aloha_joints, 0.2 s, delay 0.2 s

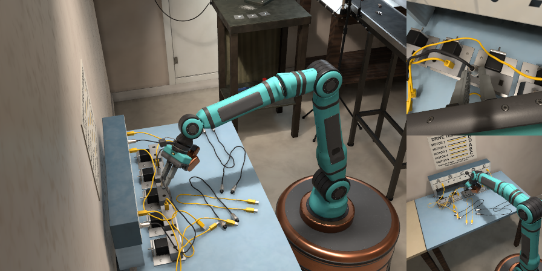R joints -1 6 97 23 42 144, 847 68 117, 57 27 -78, 42 -91 -1, 16. Base. Camera 1072 1379 1283, -23 -77 -59, -95 31 -4
[-0.013, 0.113, 1.689, 0.396, 0.740, 2.515, 0.15, 0.000, 0.000, 0.000]

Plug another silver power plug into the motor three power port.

[-0.012, 0.129, 1.708, 0.394, 0.727, 2.523, 0.00, 0.000, 0.000, 0.000]
